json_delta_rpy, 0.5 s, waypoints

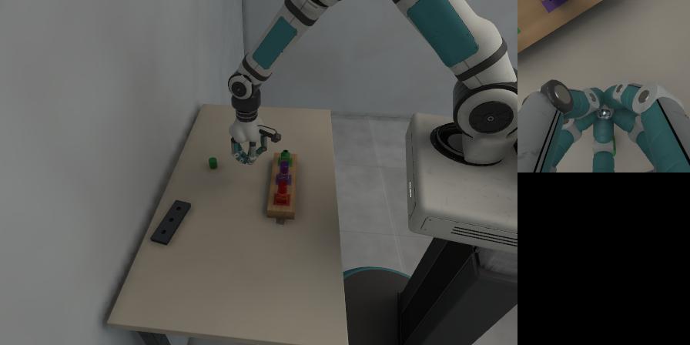R 582 -55 111, 0 0 -100, 96 30 0, 10, tips 0 -12 146, 12 -4 146, 8 12 146, -8 11 146, -12 -3 146. Base. Camera 322 670 771, 22 -69 -68, -96 -29 -2

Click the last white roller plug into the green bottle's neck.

{"arm": {"position": {"x": -78.1, "y": -80.6, "z": 16.0}, "rotation": {"roll": 0.1, "pitch": 0.1, "yaw": 19.3}, "grip": 0.12, "thumb": {"thumb_x": 0.0, "thumb_y": 23.0, "thumb_z": -16.0}, "index": {"index_x": -32.5, "index_y": 10.9, "index_z": -28.5}, "middle": {"middle_x": -18.2, "middle_y": -28.9, "middle_z": -27.0}, "ring": {"ring_x": 20.7, "ring_y": -27.7, "ring_z": -27.6}, "little": {"little_x": 32.1, "little_y": 11.8, "little_z": -28.0}}}
